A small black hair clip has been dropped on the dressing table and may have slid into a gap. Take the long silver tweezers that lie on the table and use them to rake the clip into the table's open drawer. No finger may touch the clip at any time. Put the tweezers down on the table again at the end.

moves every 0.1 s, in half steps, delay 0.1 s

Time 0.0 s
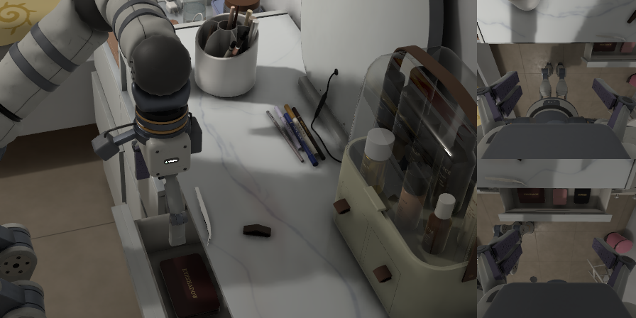C542 R488686436500600500532500405120e464644497 L466669538500600500532500405120e427636587

hold
R500494500e482474497 L499494498e485482495
R497480499e449428489 L497478499e462448483
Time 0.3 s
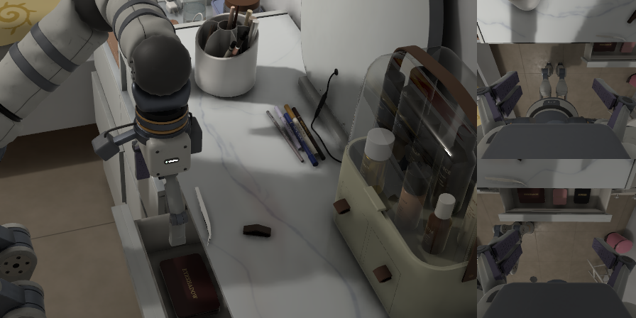C542 R488686436500600500532500405120e464644497 L466669538500600500532500405120e427636587

R496458498501500497500e423390477 L495458499501500497500e448422475
R495442499e414376463 L495440499e449416470
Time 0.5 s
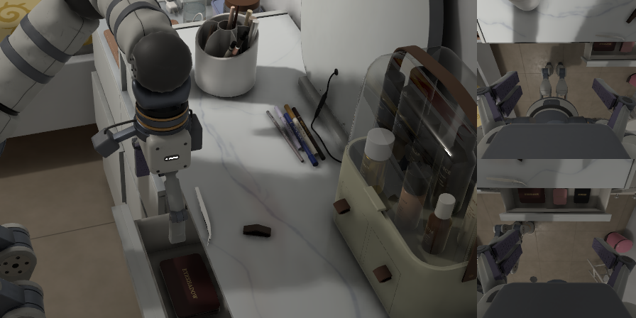C542 R488684436500600500532500405120e460639496 L466666538500600500532500405120e424632585

R497432499501500497500e414380454 L496432498501500497500e453420465
R500438500501500497500e430400458 L497438499501500497500e458426465
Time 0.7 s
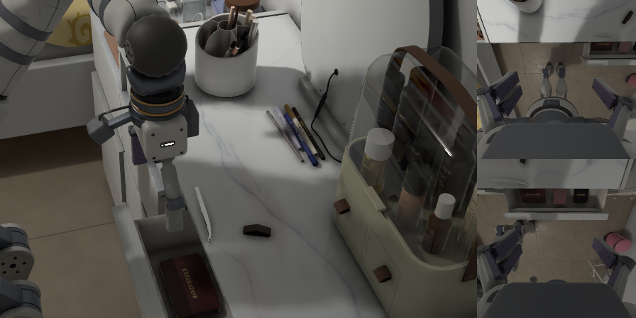C542 R488677436501600501532500405120e452627493 L465660538501600500532500405120e418624582

R499446498e448418464 L497448499e458430465
R497454499e454426462 L498456501e462434464
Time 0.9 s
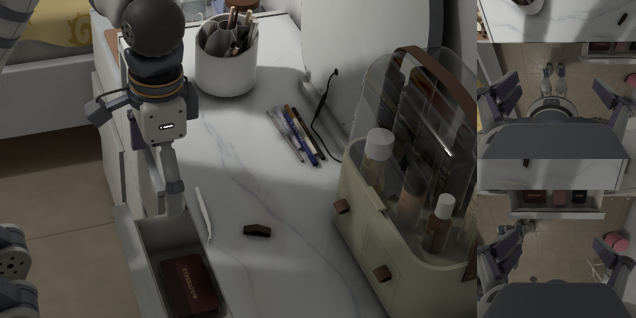C542 R488671436502600501532500405120e444616488 L465654537502600501532500405120e414616579

R500458500e450426453 L500458500e466440460
R503466501e449428442 L503466501e472450458
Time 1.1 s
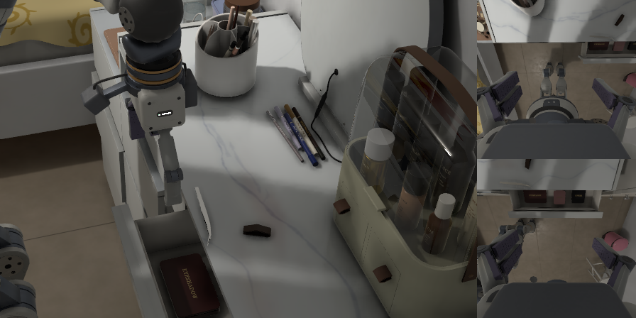C542 R487666436502600501532500405120e440609484 L465649538502600501532500405120e410610575

R505480501499500503500e458440439 L508480502499500503500e481460458
R507498503498500504500e477464451 L512500504e494480466
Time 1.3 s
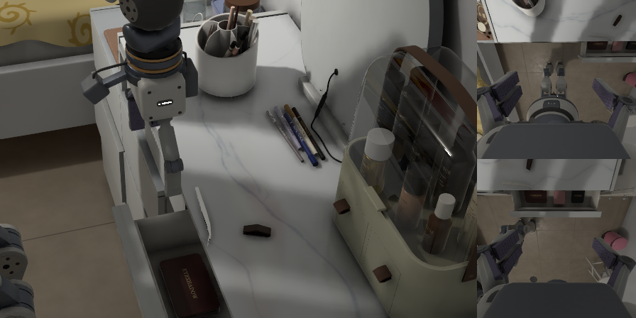C542 R488663436502600501532500405120e435602479 L465645538502600501532500405120e407604571

R507506503e492486475 L509510504499500503500e499496482
hold
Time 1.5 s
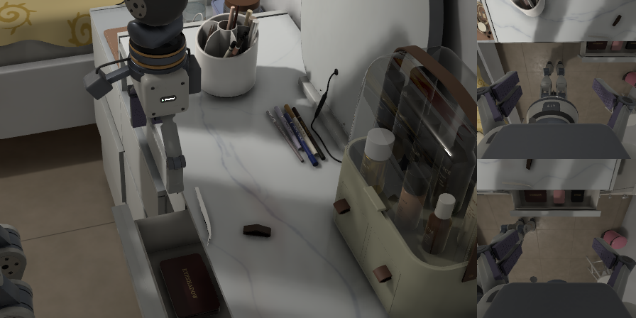C542 R488663436500600500532500405120e432597473 L466646538500600500532500405120e406601567

hold
hold
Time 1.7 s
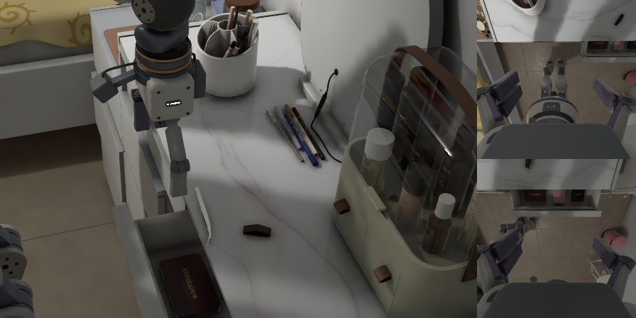C542 R489664436500600500532500405120e433597473 L467647538499600500532500405120e407602567

R498500501502498499460
R503510510500492500460e503502510
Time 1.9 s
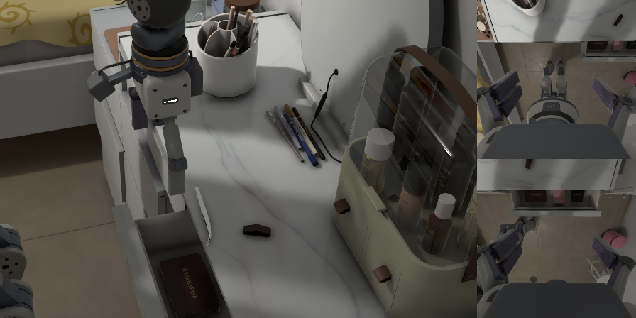C542 R488663436500600500532500405120e432597473 L466646538500600500532500405120e406602567

R505520520500484500460e512508528
R507538538500470500500e512510539
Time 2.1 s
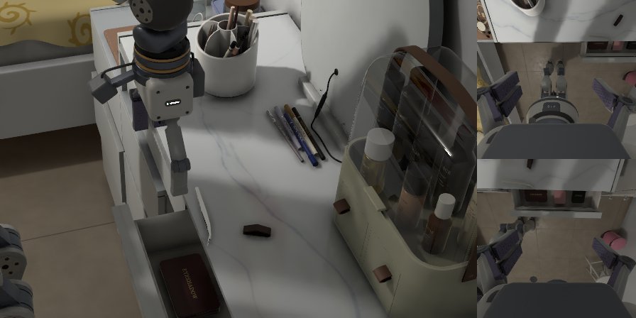C542 R489665437500600500535500406120e433597473 L466647538500600500532500405120e406602567

R510558555500458500500e508510533
R512576570500446500460e504508526
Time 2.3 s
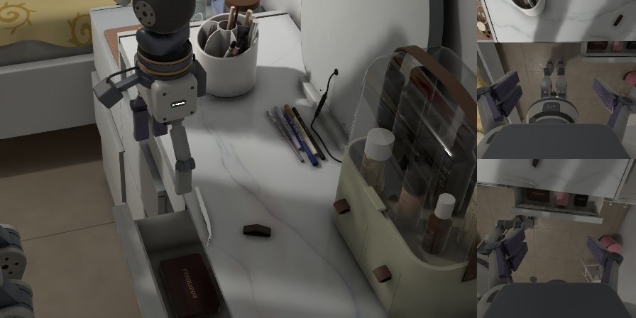C542 R489669441500600500546500411092e434598477 L466646538500600500532500405120e406602567

R513582576502440499460e505508520
R513580579502438499460
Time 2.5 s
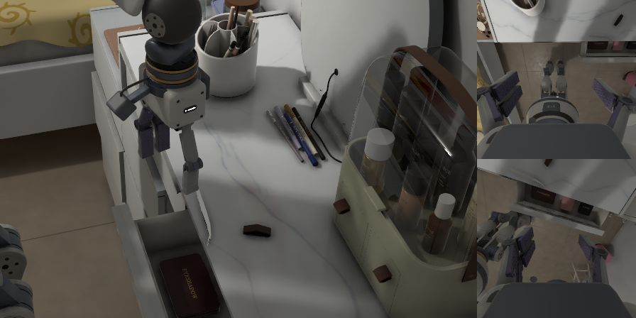C542 R491678448499600499562500421080e435600480 L466647538500600500532500405120e407602567

R513582579502438499460
R515584580502438499460
